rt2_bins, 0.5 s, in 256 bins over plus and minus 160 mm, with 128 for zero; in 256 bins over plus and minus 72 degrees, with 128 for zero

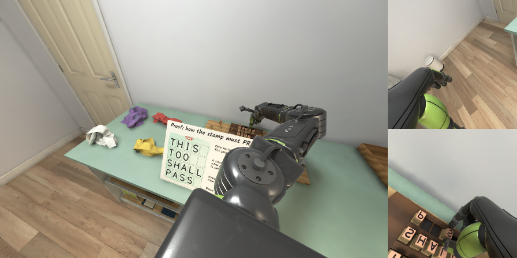R 67 -860 60, 0 0 -100, 13 -99 0, 10, tips 15 30 124, 15 65 125, 7 43 69, -10 39 62, -21 38 57. L 524 267 375, 0 0 -100, -100 0 0, 96, tips 15 12 123, 21 -106 124, 4 -106 125, -13 -107 122, -28 -104 102. Base. Head -60 40. Camera 63 -76 614, 38 -66 -65, -87 -50 0

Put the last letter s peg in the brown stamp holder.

0 150 137 150 128 128 133 227 129 127 128 128 128 128 127 128 131 128 127 130 128 128 129 128 128 128 128 128 128 0 128 128 128 128 128 128 128 128 128 128 128 128 128 128 128 128 128 128 128 128
